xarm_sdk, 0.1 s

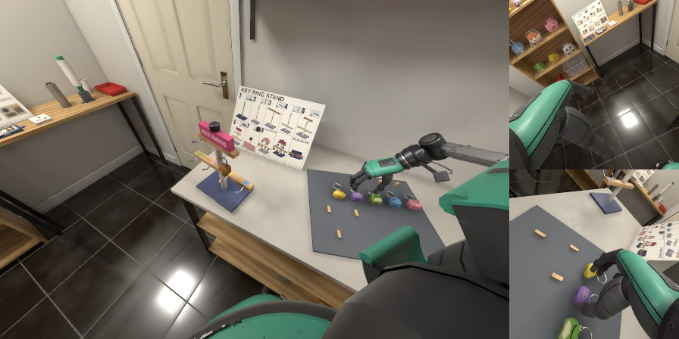R 271 -576 893, -3 2 -100, 59 81 -1, 58, tips 15 10 125, 23 83 125, 6 83 125, -10 40 66, -21 39 60. L 253 462 1276, 11 -17 -98, -82 -57 1, 96, tips 15 12 123, 21 -106 124, 4 -106 125, -13 -107 122, -28 -104 102. Base. Head -25 43. Camera 99 -35 1377, 63 -31 -72, -42 -91 2
right.set_servo_cartesian([270.7, -575.7, 892.6, -179.7, -2.2, 144.0])
right.set_gripper_position(515)
right.move_thumb(15.0, 9.9, 124.5)
right.move_index(23.2, 82.8, 125.1)
right.move_middle(6.3, 83.3, 125.1)
right.move_ring(-9.7, 40.3, 65.8)
right.move_little(-21.2, 38.9, 59.6)
left.set_servo_cartesian([252.6, 462.3, 1276.4, 179.6, -11.6, -55.1])
left.set_gripper_position(850)
left.move_thumb(15.0, 12.0, 123.1)
left.move_index(21.1, -105.7, 124.2)
left.move_middle(4.0, -106.2, 125.3)
left.move_ring(-12.6, -106.9, 121.5)
left.move_little(-28.1, -104.4, 102.2)
base.move(0.0, 0.0, 0.0)
head.move(-24.9, 42.8)

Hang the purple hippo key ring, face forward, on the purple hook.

right.set_servo_cartesian([279.6, -588.3, 893.6, -179.6, 0.2, 144.5])
right.move_thumb(15.0, 10.0, 124.5)
right.move_index(23.2, 82.3, 125.1)
right.move_middle(6.3, 83.2, 125.1)
right.move_ring(-9.7, 40.3, 65.6)
right.move_little(-21.0, 38.8, 59.7)
left.set_servo_cartesian([252.5, 462.8, 1276.2, 179.6, -11.6, -55.1])
head.move(-25.0, 42.7)
